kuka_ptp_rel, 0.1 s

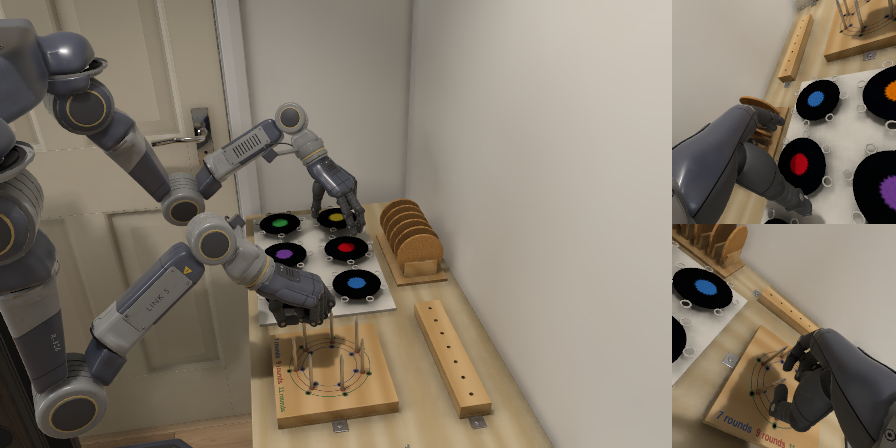R joints -10 6 -12 118 -14 -84 19, 448 -106 86, 9 0 -100, 100 0 9, 9, tips 18 30 106, 18 63 108, 7 44 71, -10 41 62, -22 41 56. L joints 28 35 -22 86 43 -91 -46, 545 205 101, 5 -1 -100, -65 76 -4, 96, tips 15 12 123, 23 -106 124, 6 -106 125, -10 -40 66, -21 -39 60. Torso joints 581. Base. Camera 402 -830 704, 12 86 -50, 99 -15 -3

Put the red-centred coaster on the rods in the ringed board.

R: PTP_REL {A1 0.14, A2 2.09, A3 0.25, A4 1.12, A5 0.60, A6 -3.04, A7 -0.82}
R: GRIP(8.4)
L: PTP_REL {A1 -0.50, A2 0.35, A3 -0.27, A4 -2.50, A5 -0.10, A6 0.97, A7 -0.96}
